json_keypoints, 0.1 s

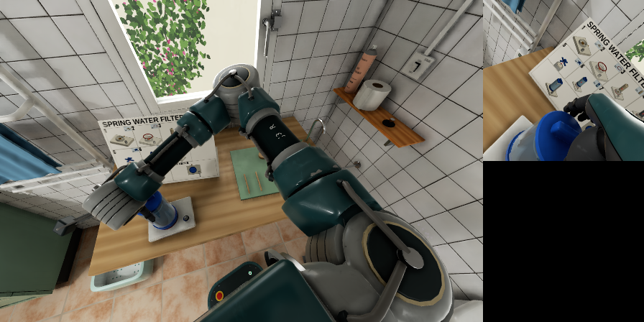R 438 107 182, 0 0 -100, 100 -3 0, 96, tips 15 -11 123, 21 104 124, 4 105 125, -13 105 122, -28 104 103. Base. Head -31 53. Camera 118 -40 660, 51 -31 -80, -51 -86 0
{"arm": {"points": [437.8, 107.5, 301.8, 379.7, 109.1, 181.9, 495.6, 105.3, 181.7], "thumb": [14.7, -11.1, 123.3], "index": [20.8, 104.5, 124.4], "middle": [4.4, 104.8, 125.0], "ring": [-13.0, 105.0, 121.9], "little": [-28.4, 103.8, 102.6]}, "base": [0.0, 0.0, 0.000], "head": [-0.540, 0.926]}

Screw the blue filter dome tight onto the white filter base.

{"arm": {"points": [438.2, 106.3, 302.7, 385.9, 79.7, 183.1, 489.0, 132.9, 182.4], "thumb": [14.8, -11.2, 123.5], "index": [20.6, 104.8, 125.0], "middle": [4.4, 105.0, 125.0], "little": [-28.4, 103.9, 102.7]}, "base": [-0.2, -0.1, 0.000]}
